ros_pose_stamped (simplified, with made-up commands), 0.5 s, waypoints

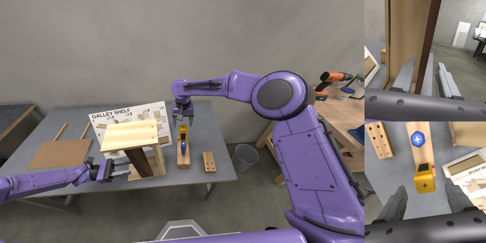R 574 -43 256, -1 0 -100, 4 100 0, 70. L 399 229 168, 11 -99 0, -99 -11 0, 41. Base. Camera 129 -5 762, 67 -5 -74, -8 -100 0
right_pose: {position: {x: 0.5742, y: -0.0428, z: 0.2556}, orientation: {x: -0.018, y: -1.000, z: 0.000, w: 0.005}}
right_gripper: {position: 0.0701}
left_pose: {position: {x: 0.3985, y: 0.2289, z: 0.1678}, orientation: {x: 0.527, y: -0.473, z: 0.525, w: 0.473}}
left_gripper: {position: 0.0405}
base: {forward: 0.0000, left: 0.0000, turn_left: 0.000}

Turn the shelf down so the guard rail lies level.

right_pose: {position: {x: 0.5739, y: -0.0430, z: 0.2558}, orientation: {x: -0.018, y: -1.000, z: -0.001, w: 0.004}}
left_pose: {position: {x: 0.4111, y: 0.1391, z: 0.1694}, orientation: {x: 0.523, y: -0.475, z: 0.522, w: 0.477}}
base: {forward: -0.0001, left: 0.0000, turn_left: 0.000}
